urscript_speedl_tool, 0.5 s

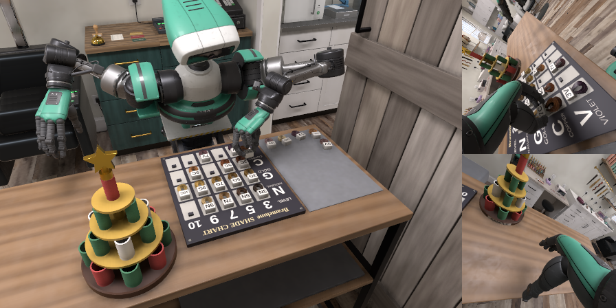R -437 479 708, 0 100 -1, -4 -1 -100, 96, tips 15 -12 123, 21 106 124, 4 106 125, -13 107 122, -28 104 102. L 51 574 796, 8 98 -16, 91 -1 42, 24, tips 15 -27 124, 24 -65 126, 6 -66 125, -10 -42 56, -22 -42 50. Base. Camera 1503, 0 60 80, 100 0 0

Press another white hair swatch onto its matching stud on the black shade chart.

speedl(in_tool([0.000, 0.000, 0.000, 0.00, 0.00, 0.00]), a=5) # right
rq_move(0) # right
set_thumb([0.000, 0.000, 0.000]) # right
set_index([0.000, 0.000, 0.000]) # right
set_middle([0.000, 0.000, 0.000]) # right
set_ring([0.000, 0.000, 0.000]) # right
set_little([0.000, 0.000, 0.000]) # right
speedl(in_tool([0.019, -0.195, 0.025, 0.03, 0.00, 0.14]), a=5) # left
rq_move(230) # left
set_thumb([0.000, 0.000, 0.000]) # left
set_index([0.000, 0.000, 0.000]) # left
set_middle([0.000, 0.000, 0.000]) # left
set_ring([0.000, 0.000, 0.000]) # left
set_little([0.000, 0.000, 0.000]) # left
set_base([0.000, 0.000, 0.000])
